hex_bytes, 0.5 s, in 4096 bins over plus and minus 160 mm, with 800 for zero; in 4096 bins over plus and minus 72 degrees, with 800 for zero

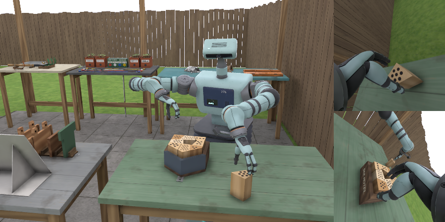R 25 475 1411, 16 97 -20, 60 -26 -76, 52, tips 13 7 104, 18 72 105, 3 71 105. L 282 543 990, -1 100 0, -43 -1 90, 75, tips 12 4 105, 18 -83 105, 3 -83 106. Base. Camera 1491, 0 30 95, 100 2 0

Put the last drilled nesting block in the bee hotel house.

80080080080080080056E8008008008008008008008008007F47C08148007FC7B812C800800800800800800800800800800800800
